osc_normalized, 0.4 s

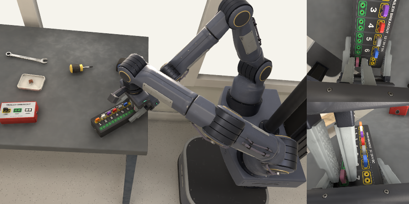R 596 29 20, 71 55 -43, 61 -79 0, 70. L 562 25 56, -10 -7 -99, 61 -79 0, 12. Camera 599 616 914, -10 -58 -81, -99 0 12

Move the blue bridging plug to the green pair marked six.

[-0.002, 0.002, 0.002, 0.000, 0.000, 0.000, -0.09, 0.089, -0.016, 0.113, 0.104, -0.140, 0.001, 0.72]
